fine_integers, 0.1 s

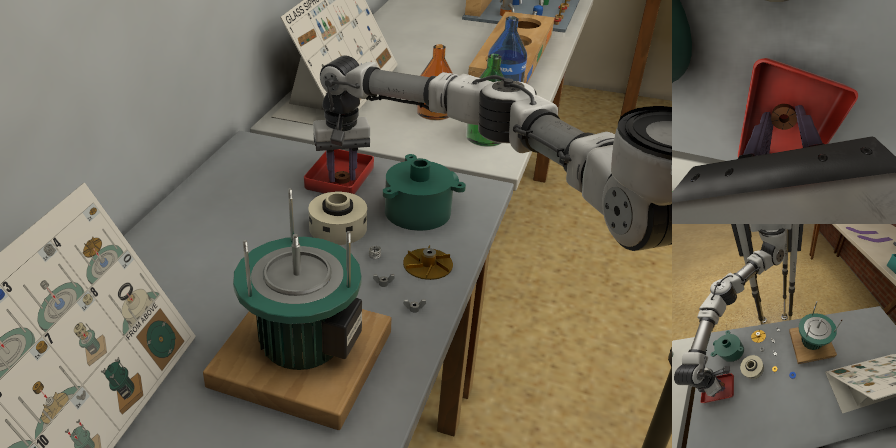R 828 -369 18, 0 0 -100, 86 51 0, 33. Base. Camera 296 898 845, 33 -75 -57, -92 -39 -1
82758,-36919,1770,-15475,-27307,-10,3270,0,0,0

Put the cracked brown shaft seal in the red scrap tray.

82668,-36898,1870,-15439,-27244,15,4370,1,0,0
